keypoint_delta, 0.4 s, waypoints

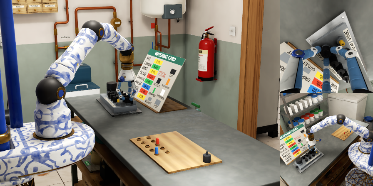R -71 543 2007, 0 100 0, -72 0 70, 31, tips 0 -25 146, 18 11 147, -21 12 146. Base. Camera 620, 0 25 97, 100 2 0

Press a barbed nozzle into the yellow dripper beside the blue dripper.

R517458464512500487486500512t500492500i510506500m492504500 B500500500
